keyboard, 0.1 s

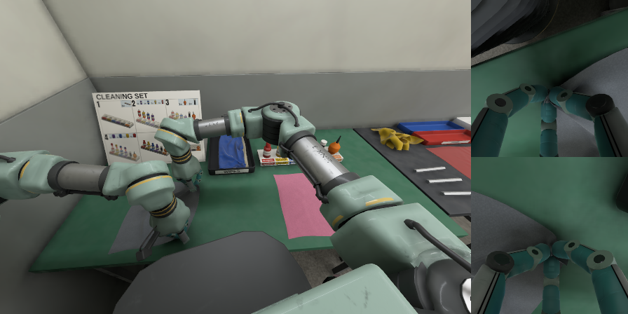R -158 480 354, 3 100 3, 98 -2 -19, 2, tips 0 -8 146, 11 6 147, -5 6 146. L -159 479 181, 3 100 -2, -97 2 -25, 3, tips 0 8 146, 10 -5 147, -8 -6 146. Base. Head -17 43. Camera 506, 0 68 73, 100 0 0

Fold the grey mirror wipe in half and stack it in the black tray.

R> r2 x2 L> r2 x3
